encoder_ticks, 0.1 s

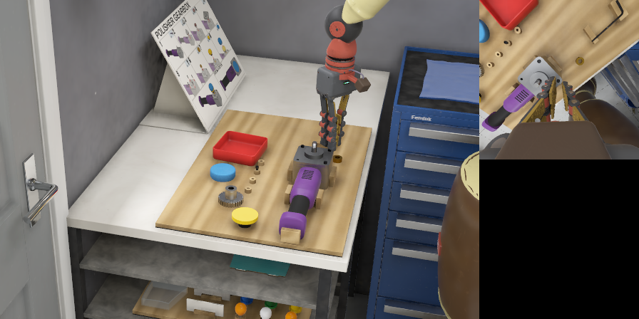R joints 15 1 34 109 0 37 28, 465 -115 110, 0 0 -100, -68 -73 0, 13. Torso joints 258. Base. Camera 385 1549 943, 15 -87 -48, -98 -19 2
2218,2055,2433,3283,2050,2466,2367,13,258,0,0,2048

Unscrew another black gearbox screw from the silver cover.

2215,2065,2440,3280,2050,2452,2370,13,258,0,0,2048
